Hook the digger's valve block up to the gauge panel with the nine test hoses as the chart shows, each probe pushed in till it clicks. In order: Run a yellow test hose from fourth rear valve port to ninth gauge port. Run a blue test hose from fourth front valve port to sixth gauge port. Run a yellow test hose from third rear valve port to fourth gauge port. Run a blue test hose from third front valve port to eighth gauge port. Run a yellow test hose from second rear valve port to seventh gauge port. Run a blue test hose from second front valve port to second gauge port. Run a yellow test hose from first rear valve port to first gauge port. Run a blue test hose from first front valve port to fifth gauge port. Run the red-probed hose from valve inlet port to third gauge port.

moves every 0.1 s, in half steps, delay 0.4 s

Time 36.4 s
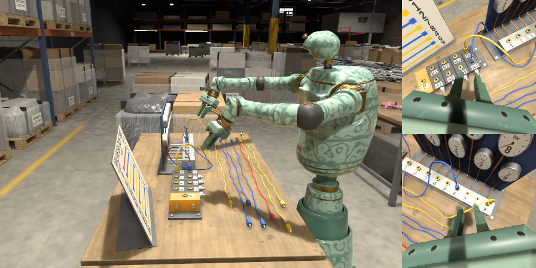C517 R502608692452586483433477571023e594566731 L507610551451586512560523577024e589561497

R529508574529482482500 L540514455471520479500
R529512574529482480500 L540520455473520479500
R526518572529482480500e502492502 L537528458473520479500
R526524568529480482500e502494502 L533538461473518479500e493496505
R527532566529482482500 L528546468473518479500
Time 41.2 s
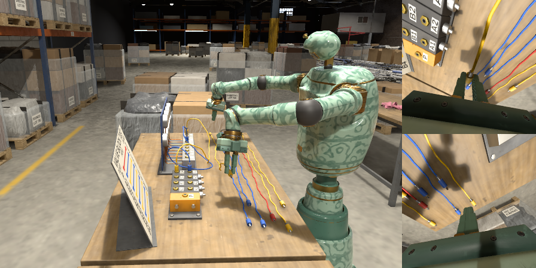C517 R522624730489594531403483520000e597566733 L528626525492594467595518526015e588560498

R497500517506496497500
R492502534511490494500
R490516545517482491500
R491536547522478488500
R493554536526476487500
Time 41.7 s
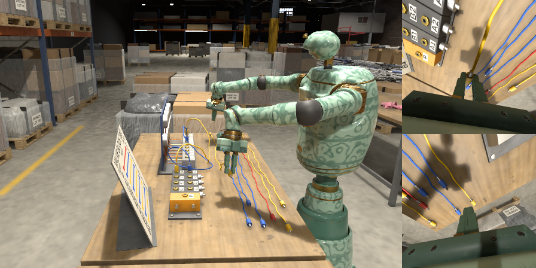C517 R522624730490594532403483520024e597566733 L528626525492594467595517526015e588560498

R496566521526476487500
R498564509522478488500
R499556504520480490500
R501542504515486493500
R502528502507492496500
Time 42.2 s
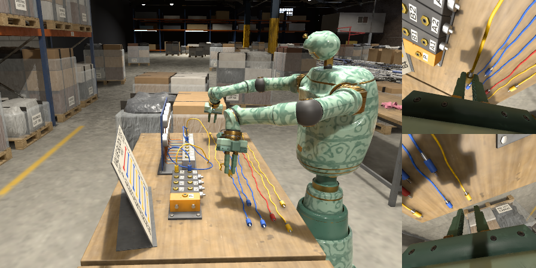C517 R520633741493588546400492501024e593571729 L528626525492594467595517526015e588560498

R502514500504496499500
hold
R500500500500500500500
hold
hold
